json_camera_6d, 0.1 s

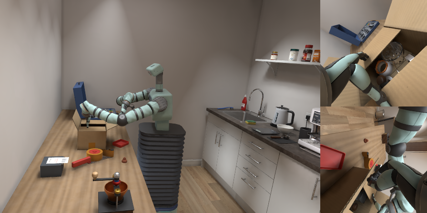R -339 90 1838, -67 73 10, 18 30 -94, 0, tips 11 34 103, 18 39 105, 3 41 105. L -569 152 1811, -9 97 21, 25 23 -94, 81, tips 13 31 89, 18 -110 89, 3 -111 90. Base. Camera 733, 9 -97 -21
{"right": {"position": [-0.339, 0.090, 1.838], "rotation": [0.715, 0.613, 0.336, 0.185, 0.298, -0.937], "gripper": 0.000, "thumb": [0.011, 0.034, 0.103], "index": [0.018, 0.039, 0.105], "middle": [0.003, 0.041, 0.105]}, "left": {"position": [-0.569, 0.152, 1.811], "rotation": [0.965, 0.035, 0.261, 0.246, 0.230, -0.941], "gripper": 0.081, "thumb": [0.013, 0.031, 0.089], "index": [0.018, -0.110, 0.089], "middle": [0.003, -0.111, 0.090]}, "base": [0.000, 0.000, 0.000]}

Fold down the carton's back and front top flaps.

{"right": {"position": [-0.312, 0.116, 1.832], "rotation": [0.642, 0.688, 0.340, 0.137, 0.333, -0.933], "gripper": 0.000, "thumb": [0.012, 0.036, 0.103], "index": [0.018, 0.041, 0.105], "middle": [0.003, 0.041, 0.104]}, "left": {"position": [-0.568, 0.154, 1.811], "rotation": [0.965, 0.034, 0.262, 0.247, 0.233, -0.941], "gripper": 0.081, "thumb": [0.014, 0.030, 0.090], "index": [0.018, -0.110, 0.089], "middle": [0.004, -0.109, 0.091]}, "base": [0.000, 0.000, 0.000]}
